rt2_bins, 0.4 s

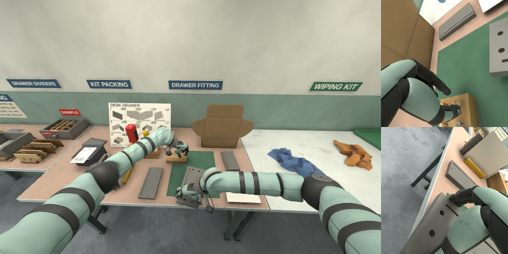R 395 23 35, 1 0 -100, 27 96 0, 81, tips 13 -16 101, 18 93 102, 4 93 104. L 623 64 64, -1 0 -100, -49 87 1, 10, tips 13 -23 104, 13 -55 105, 5 -36 63. Base. Camera 126 3 631, 81 3 -59, 3 -100 0

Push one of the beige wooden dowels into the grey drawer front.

0 128 128 129 128 128 129 0 127 118 126 128 135 127 128 131 128 128 128 110 128 128 128 221 128 128 128 128 128 128 128 128 128 128 128 128
